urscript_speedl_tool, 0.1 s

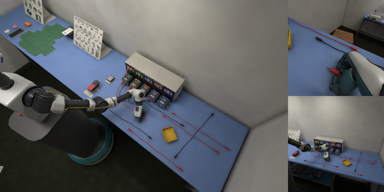R -35 1210 456, 36 91 -20, -48 -1 -88, 12, tips 17 28 107, 17 67 108, 7 43 74, -10 40 66, -21 39 60. Base. Camera 1207, -2 87 49, 100 3 0

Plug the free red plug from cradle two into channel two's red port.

speedl(in_tool([0.000, 0.000, 0.000, 0.00, 0.00, 0.00]), a=5)
rq_move(242)
set_thumb([0.000, 0.000, 0.000])
set_index([0.000, 0.000, 0.000])
set_middle([0.000, 0.000, 0.000])
set_ring([0.000, 0.000, 0.000])
set_little([0.000, 0.000, 0.000])
set_base([0.000, 0.000, 0.00])
